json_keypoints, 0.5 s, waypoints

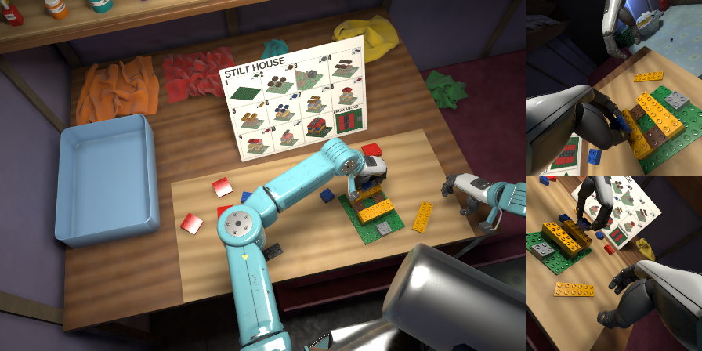R 426 -300 886, 0 0 -100, 97 24 0, 47, tips 15 16 125, 24 78 126, 6 78 125. L 532 -94 880, -1 1 -100, -21 98 1, 25, tips 16 -26 124, 24 -67 125, 7 -66 125. Base. Camera 114 217 1851, 46 -4 -89, -20 -98 -7
{"right": {"points": [425.6, -299.7, 1006.3, 393.1, -307.8, 886.3, 458.4, -292.0, 886.4], "thumb": [15.3, 15.6, 124.6], "index": [24.0, 77.7, 125.8], "middle": [6.3, 77.8, 125.3]}, "left": {"points": [533.0, -95.1, 1000.0, 527.2, -72.1, 880.2, 536.7, -116.1, 879.8], "thumb": [15.6, -26.5, 124.0], "index": [23.7, -66.6, 125.2], "middle": [6.5, -66.4, 125.3]}, "base": [0.0, 0.0, 0.000]}

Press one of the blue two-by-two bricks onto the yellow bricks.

{"right": {"points": [423.3, -302.7, 1000.1, 390.3, -311.1, 880.2, 456.0, -295.2, 880.0], "thumb": [15.4, 15.5, 124.7], "index": [23.8, 77.2, 125.6], "middle": [6.1, 77.5, 125.1]}, "left": {"points": [537.4, -127.9, 993.2, 534.9, -112.4, 873.3, 540.4, -142.4, 873.2], "thumb": [19.5, -64.1, 107.0], "index": [21.2, -47.4, 118.3], "middle": [5.4, -47.0, 116.9]}, "base": [0.0, -0.1, 0.000]}
